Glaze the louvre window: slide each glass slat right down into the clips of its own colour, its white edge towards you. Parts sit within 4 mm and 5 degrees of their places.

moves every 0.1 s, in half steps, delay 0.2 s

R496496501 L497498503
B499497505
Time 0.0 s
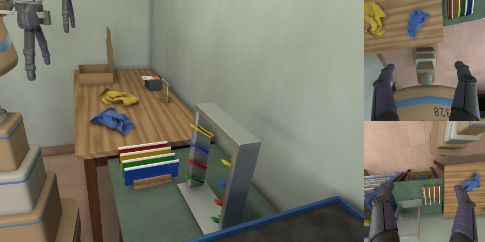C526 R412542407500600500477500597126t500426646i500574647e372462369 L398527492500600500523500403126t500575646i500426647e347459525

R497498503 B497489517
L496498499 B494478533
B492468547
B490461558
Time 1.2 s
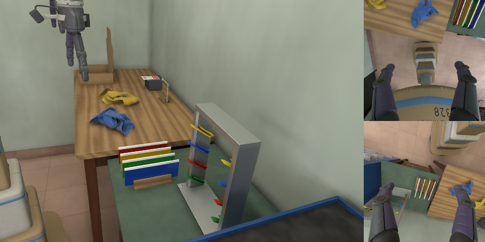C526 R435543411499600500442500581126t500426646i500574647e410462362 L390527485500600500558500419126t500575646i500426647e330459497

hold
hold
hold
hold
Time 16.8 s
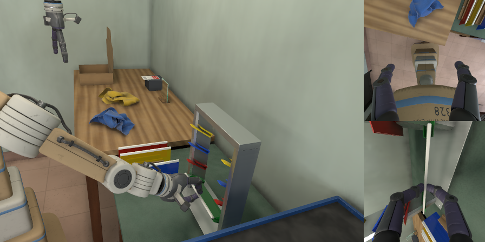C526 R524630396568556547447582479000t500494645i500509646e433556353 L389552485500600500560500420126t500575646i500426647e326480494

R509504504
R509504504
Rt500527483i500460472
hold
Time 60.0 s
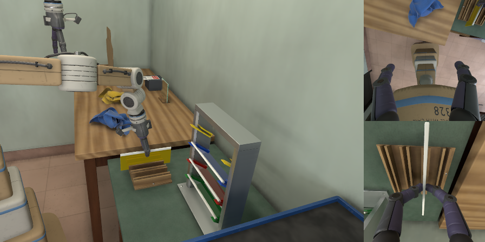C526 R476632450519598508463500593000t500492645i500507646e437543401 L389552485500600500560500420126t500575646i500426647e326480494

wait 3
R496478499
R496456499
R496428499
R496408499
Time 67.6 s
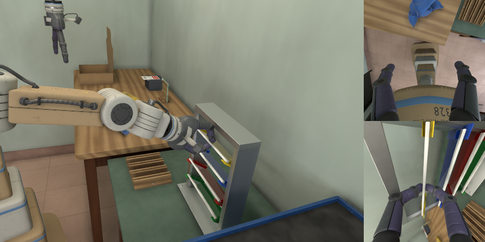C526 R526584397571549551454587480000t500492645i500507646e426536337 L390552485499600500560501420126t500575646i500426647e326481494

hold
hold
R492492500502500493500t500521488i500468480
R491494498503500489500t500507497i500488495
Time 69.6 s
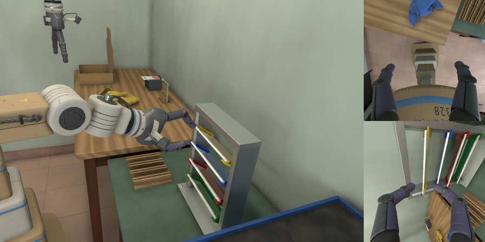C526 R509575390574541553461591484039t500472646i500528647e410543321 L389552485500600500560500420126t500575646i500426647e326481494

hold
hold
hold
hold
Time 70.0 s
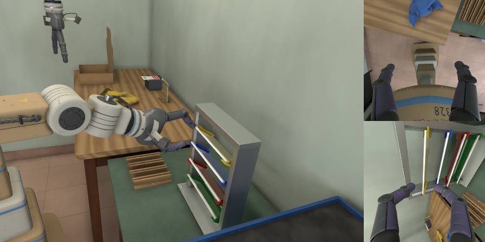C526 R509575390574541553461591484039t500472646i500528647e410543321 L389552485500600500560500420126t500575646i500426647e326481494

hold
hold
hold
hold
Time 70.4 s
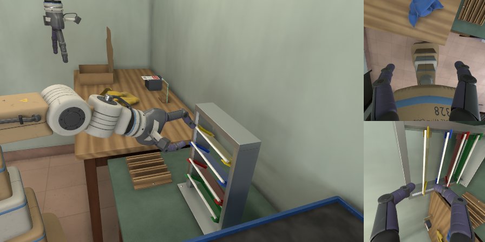C526 R509575390574541553461591484039t500472646i500528647e410543321 L389552485500600500560500420126t500575646i500426647e326481494

done
